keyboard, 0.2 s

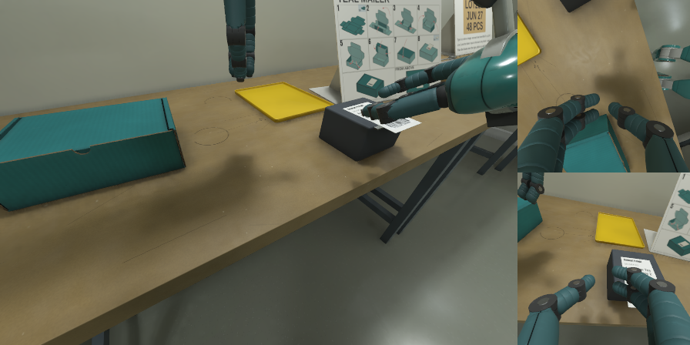R 176 105 276, -35 53 78, 83 -21 51, 22, tips 0 -20 146, 12 19 147, -12 19 146. L -26 66 314, 0 100 -3, 1 -3 -100, 11, tips 0 15 145, 12 -14 147, -12 -13 147. Base. Head 0 40. Camera 235, 0 64 77, 100 0 0

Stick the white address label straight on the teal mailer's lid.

R> d12 f4 s2 i4 q4 l6
